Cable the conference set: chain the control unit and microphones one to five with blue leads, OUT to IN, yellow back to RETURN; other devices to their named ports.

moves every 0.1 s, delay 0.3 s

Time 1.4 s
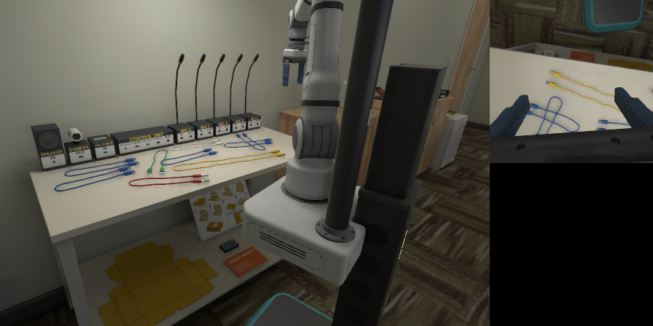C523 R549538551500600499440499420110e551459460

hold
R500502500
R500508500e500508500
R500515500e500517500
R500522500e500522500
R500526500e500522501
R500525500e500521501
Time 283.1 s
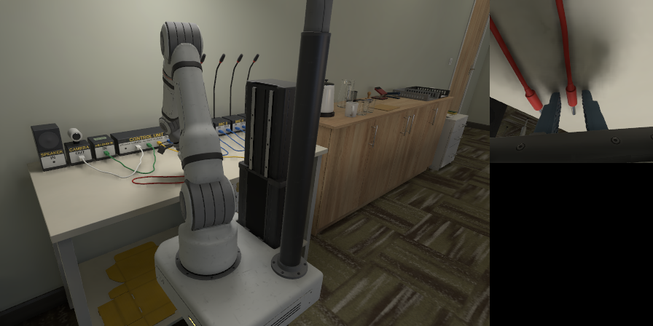C523 R460623510542591503492500600027e460501450

hold
hold
hold
hold
hold
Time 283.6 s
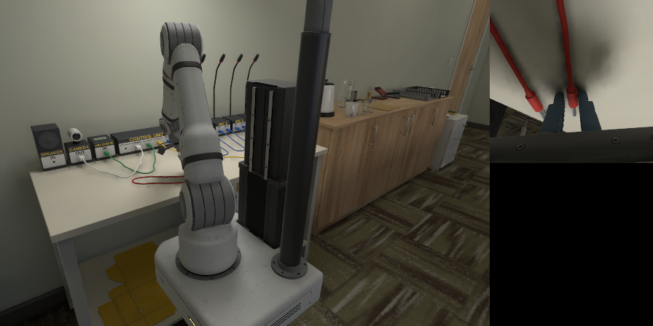C523 R460623510542591503492500600012e460501450

R500497500
R500487500
R498475499500499500500
R487468494500494500500
R473468489500488499500
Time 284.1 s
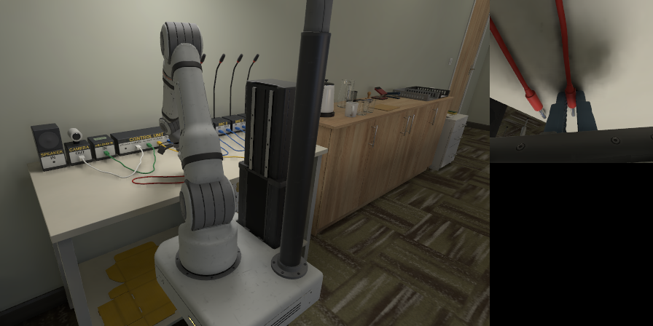C523 R460620510542591503492500600011e461501448

R460479484500483499500
R453491481500480500500
R450497480500478501500
R450498479500477501500
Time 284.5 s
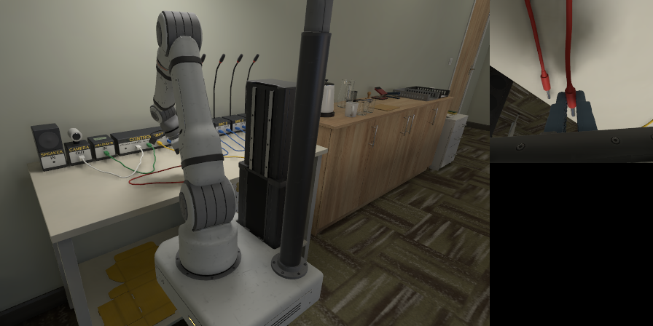C523 R448609504541590512473500596011e460495438

R449498480500477500500
R449498479500477500500
R449498479499478500500
R449497479499478501500
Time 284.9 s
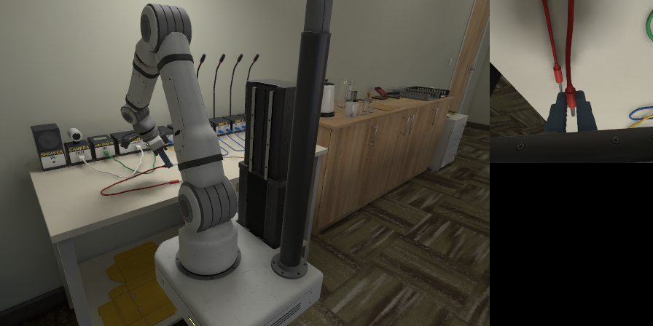C523 R426608495535590525442500581011e454494430

R448498480500477501500
R448498481500476500500
R447498482500476500500
R447498484500476501500
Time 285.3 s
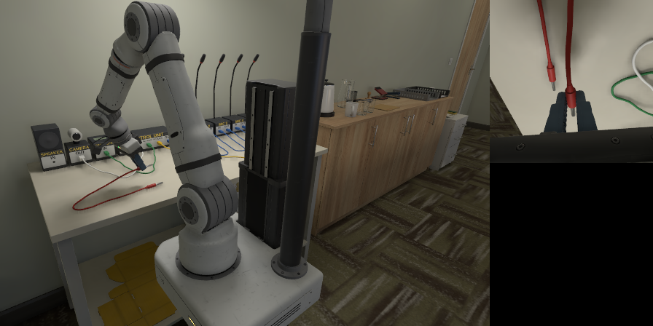C523 R404607485525590535418500557011e449494424

R446498486500475501500
R445499488500474500500
R444499493500473500500
R443500497500472500500
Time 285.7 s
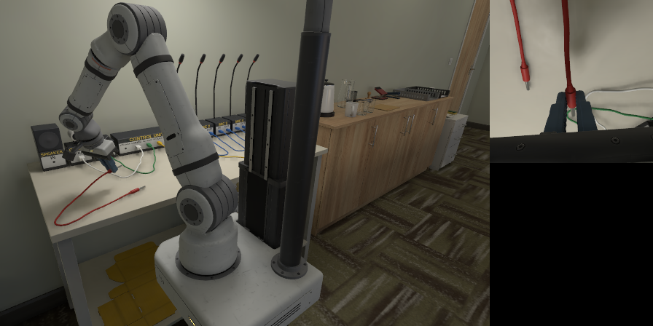C523 R384606479512590541404500528011e442496420

R444501506500472501500
R446502514500472501500
R452503525500474501500
R457505534500475500500
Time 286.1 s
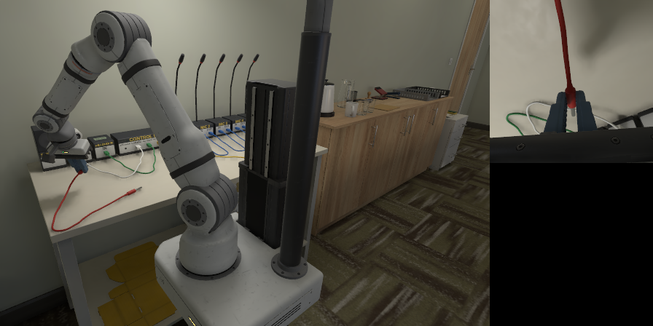C523 R359606477495590542401501487011e433500421

R460507538500477500500
R464508539500479501500
R469511536500484501500
R475515531500489501500
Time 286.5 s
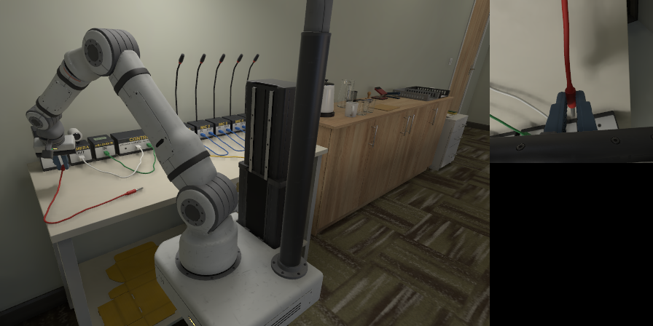C523 R337609491479591536414501448011e423510429

R482517524
R488514517501498500500
R494508509
hold
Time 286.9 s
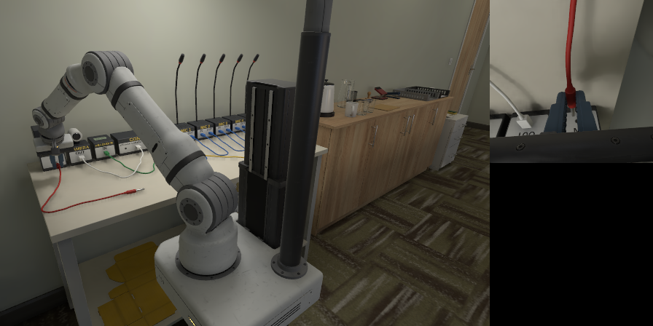C523 R328615501473591532422500437011e416521439

hold
hold
R496501506
R491501510
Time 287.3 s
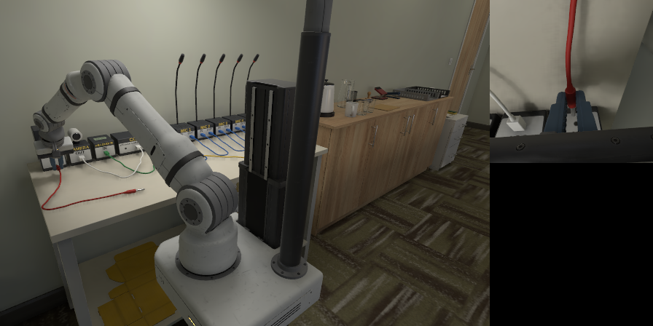C523 R326617504473591533423501436011e414524440

R489502512499500500500
R490501511
R492501509500500501500
R494501507
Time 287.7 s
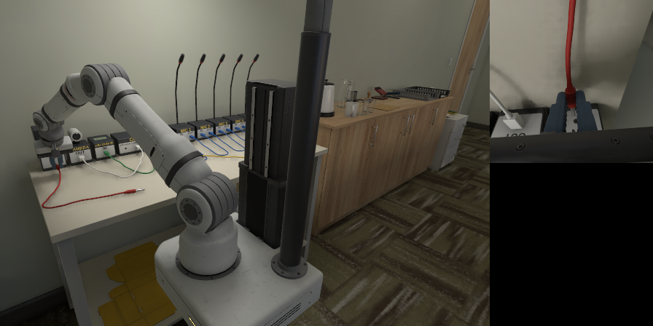C523 R322617508474591532423500436011e412528442

R494500507
R494499508
R497501506
hold
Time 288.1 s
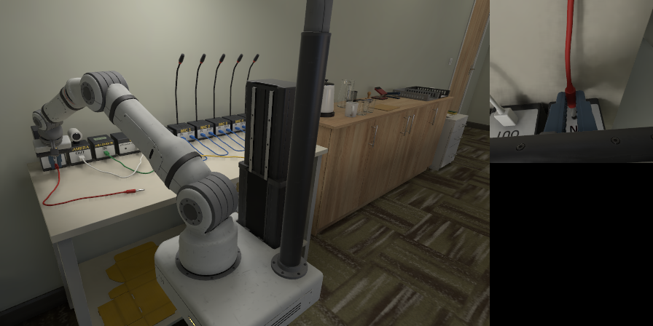C523 R320617510473591532423500436011e410532444

hold
R498500505
R496500507
R495500509
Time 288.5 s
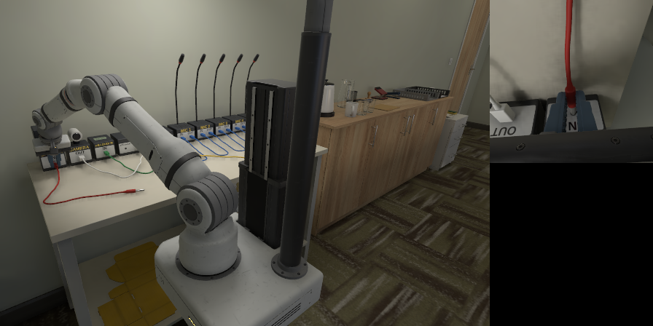C523 R319617511473591532423500436011e409534445

R494502509
R494502510
R493503510
R493504511502500501500
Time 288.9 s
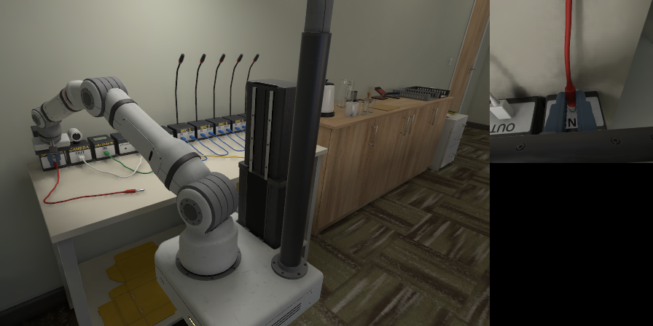C523 R318617512473591532423500436011e408536446

R492504512503500502500
R492504512503500503500
R492504512503501503500
hold
